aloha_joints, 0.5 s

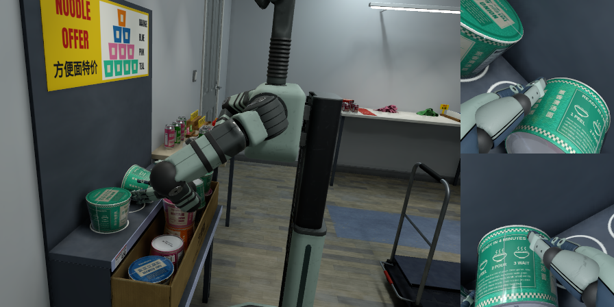R joints 71 55 51 119 -34 29 -18, 458 -101 290, 30 91 -29, 85 -39 -36, 37, tips 58 74 72, 28 118 84, 5 127 88, -19 119 84. L joints 59 27 54 105 -55 44 -14, 469 -26 280, 44 -90 -6, -78 -41 47, 35, tips 57 -74 72, 28 -118 84, 5 -124 91, -19 -120 84. Torso joints 789. Base. Camera 60 1093 773, 11 -95 -29, -99 -13 7
[1.038, 0.475, 0.939, 1.831, -0.957, 0.765, -0.245, 0.43, 0.057, -0.074, 0.072, 0.028, -0.118, 0.084, 0.005, -0.124, 0.091, -0.019, -0.120, 0.084, 1.242, 0.967, 0.885, 2.070, -0.586, 0.513, -0.314, 0.45, 0.058, 0.074, 0.072, 0.028, 0.118, 0.084, 0.005, 0.127, 0.088, -0.019, 0.119, 0.084, 0.789, 0.000, 0.000, 0.000]

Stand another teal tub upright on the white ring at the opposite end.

[1.279, 0.589, 1.226, 1.975, 0.156, 0.832, 0.596, 0.43, 0.057, -0.074, 0.072, 0.028, -0.118, 0.083, 0.005, -0.126, 0.088, -0.019, -0.119, 0.085, 1.542, 0.976, 0.936, 2.032, 0.053, 0.349, 0.350, 0.45, 0.058, 0.074, 0.072, 0.028, 0.119, 0.083, 0.005, 0.127, 0.088, -0.019, 0.119, 0.084, 0.789, 0.000, 0.000, 0.000]
